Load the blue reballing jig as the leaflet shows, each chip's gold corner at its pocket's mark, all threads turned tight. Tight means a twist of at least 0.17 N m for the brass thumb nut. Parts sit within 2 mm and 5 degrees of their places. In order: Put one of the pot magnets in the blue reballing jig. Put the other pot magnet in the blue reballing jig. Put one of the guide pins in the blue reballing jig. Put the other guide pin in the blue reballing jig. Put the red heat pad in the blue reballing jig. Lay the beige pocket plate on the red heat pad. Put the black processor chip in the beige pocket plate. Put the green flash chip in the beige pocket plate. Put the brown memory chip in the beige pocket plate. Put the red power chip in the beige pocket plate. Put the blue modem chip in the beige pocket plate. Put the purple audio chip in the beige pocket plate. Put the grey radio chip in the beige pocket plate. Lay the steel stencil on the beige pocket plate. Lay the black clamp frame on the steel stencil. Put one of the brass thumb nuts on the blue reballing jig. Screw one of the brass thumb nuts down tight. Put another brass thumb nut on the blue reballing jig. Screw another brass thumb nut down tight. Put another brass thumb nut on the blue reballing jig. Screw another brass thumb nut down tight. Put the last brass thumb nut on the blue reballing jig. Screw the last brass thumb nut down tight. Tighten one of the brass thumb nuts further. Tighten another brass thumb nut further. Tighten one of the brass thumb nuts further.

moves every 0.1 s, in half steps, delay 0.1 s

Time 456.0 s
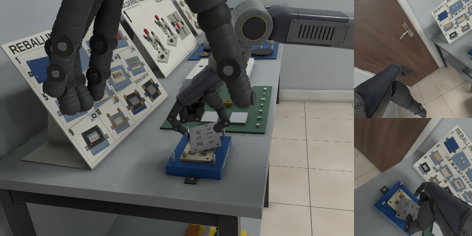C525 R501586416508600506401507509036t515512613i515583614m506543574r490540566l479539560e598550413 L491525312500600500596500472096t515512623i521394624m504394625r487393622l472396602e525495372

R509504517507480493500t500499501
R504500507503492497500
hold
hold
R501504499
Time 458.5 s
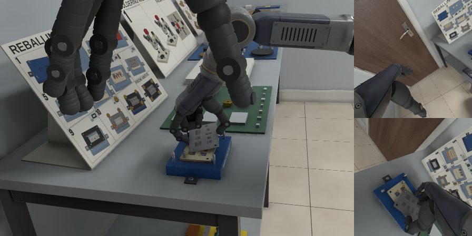C525 R501591419518598510402518500038t515510614i515583615m506543574r490540566l479539560e594550414 L491525312500600500596500472096t515512623i521394624m504394625r487393622l472396602e525495372

Rt500502500i500498500
Rt501506499i501494499m500500497r500500498l500500498
Rr500500497
Rm500500497l501500497
Rm500500497r500500497
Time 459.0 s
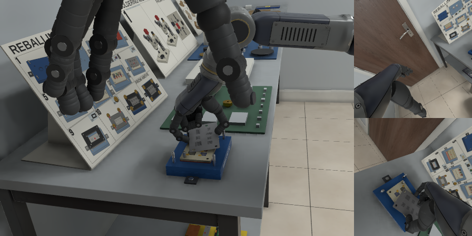C525 R501591419518598510402518500034t515514613i515582614m506543572r490540564l479539558e593550414 L491525312500600500596500472096t515512623i521394624m504394625r487393622l472396602e525495372

Rm500500497r500500497l501500498
Rm500500497r500500497l500500498
R503498500m500500497r500500497l500500498
R503494500m500500497l500500498
R504488498
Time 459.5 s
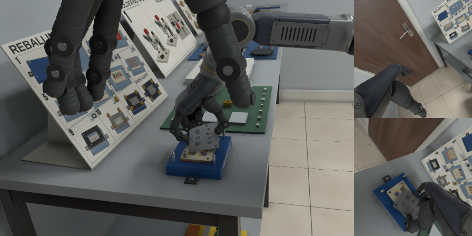C525 R501591419518598510402518500034t515514613i515582614m506543567r490540560l479540555e593550414 L491525312500600500596500472096t515512623i521394624m504394625r487393622l472396602e525495372

R504482496497504503500m500501498r500501498l500501498
R501480490496508504500m500501498
R497482486493514507500i500498499
R494490483492518509500t500501499r499502499l500501499
R492498482490520510500t500499495i500501494m500499510r499500508l500499507
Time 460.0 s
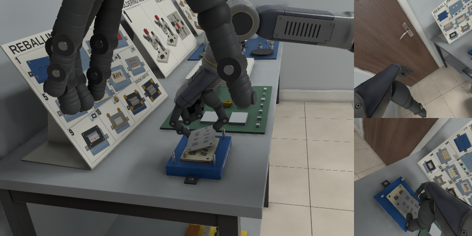C525 R501587417515599504401514508030t516516612i516577613m506544564r491541558l479541553e594550414 L492525312500600500596500472096t515512623i521394624m504394625r487393622l472396602e525495372

R494502480492520512500t500499499i500502500m500499509r500499508l500498507
R497508483493518510500t500496499i500503499m500500508r500499507
R498512487495514509500t500499500i500501500
R500508492t500502499i501496497m500500499r500500499l501501499
Rt500500499i500500499m500500499r500500499l501500499
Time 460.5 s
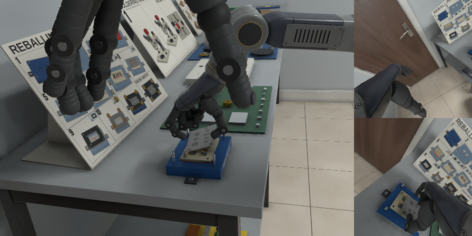C525 R499589412506600496403507522031t516515610i516578610m506544574r490540565l479539559e598550413 L491525312500600500596500472096t515512623i521394624m504394625r487393622l472396602e525495372

Rt499500500i499500500m500500501r500500501l501500500
Rt500499499i500502499l500500501
R503484500500502500500t500500501i500499499m500500501r500500501
R503462500501506501500t500503500i500496499m500500497r500500497l500500498
R503462503506526500500t500499499i500500499m500500499r500500499l500500499
R504478507511550497500t500499500i500500499l500500501
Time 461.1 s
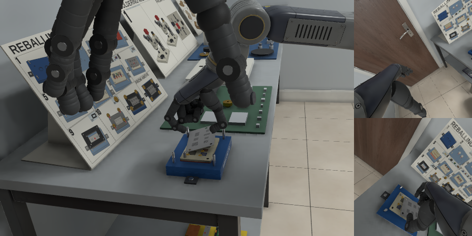C525 R499583412506600497405506531029t515516609i516576609m506544572r490540564l479539558e596550414 L491525312500600500596500472096t515512623i521394624m504394625r487393622l472396602e525495372

R504490507513564495500t501499498i500502499m500500502r500500502
R503496508515570495500l500500501
R503498508514570494500i500501500
R503498508512570493500t500500499
R505498510511570488500
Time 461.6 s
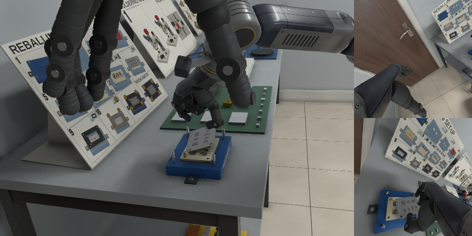C525 R500582415511599504437504578031t516515607i516578608m506544574r490540566l478539560e586550415 L491525312500600500596500472096t515512623i521394624m504394625r487393622l472396602e525495372

R503496511509568487500
R503496508507556490500
R503498506503542491500
R503500506501532493500
R502498507503528494500e471488481
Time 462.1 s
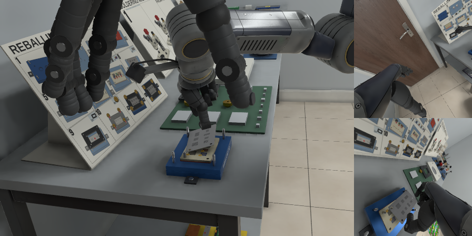C525 R501581417522598501488502599031t516515607i516578608m506544574r490540566l478539560e566545413 L491525312500600500596500472096t515512623i521394624m504394625r487393622l472396602e525495372

R502498507503528494500e479490453
R503498506501532493500e481486433
R504500504501532493500e478482433
R504500501501520496500
hold
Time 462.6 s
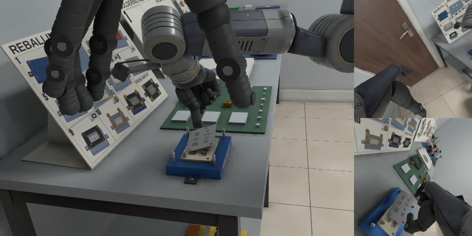C525 R501581418527596496513501599031t516515607i516578608m506544574r490540566l478539560e562542401 L491525312500600500596500472096t515512623i521394624m504394625r487393622l472396602e525495372

hold
hold
hold
R501500501
hold
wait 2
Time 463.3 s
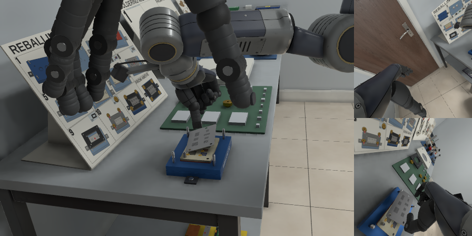C525 R501581419527596496514500599031t516515607i516578608m506544574r490540566l478539560e561542400 L491525312500600500596500472096t515512623i521394624m504394625r487393622l472396602e525495372

Rt500500501i500501502m500500501
Rt501496508i500507510m499501510
Rt501487515i503522515m498513534
Rt498479515i506524513m499543548
Rt499478508i505520505m501557538
Ri506508501m502550517
Ri503500501
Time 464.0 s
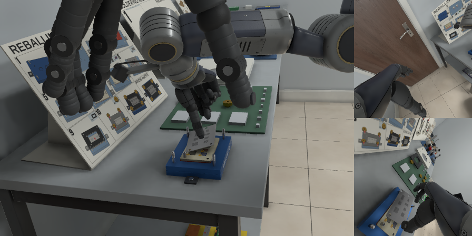C525 R501581419527596496514500599091t516492624i521607624m505589625r490540566l478539560e561542400 L491525312500600500596500472096t515512623i521394624m504394625r487393622l472396602e525495372

Rt499498500i502498501m500510500
Rt499498500
Rm500501500
R503504500
R504518501501500499500
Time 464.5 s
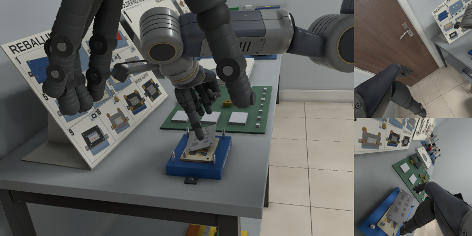C525 R501581419527596496514500599096t515488623i524606624m506606626r490540566l478539560e561542400 L491525312500600500596500472096t515512623i521394624m504394625r487393622l472396602e525495372

R506528500
R507528498
R507522498
R508518500
R507514501
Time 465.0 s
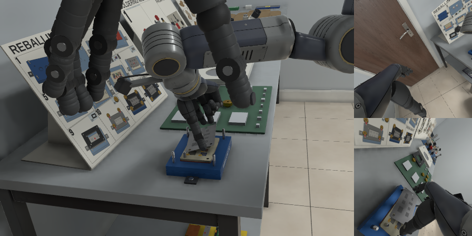C525 R502588418528596497514500599096t515488623i524606624m506606626r490540566l478539560e563543401 L491525312500600500596500472096t515512623i521394624m504394625r487393622l472396602e525495372

hold
hold
R501498499
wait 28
Rt500502501i500499501
Rt500507502i500495501m500495500
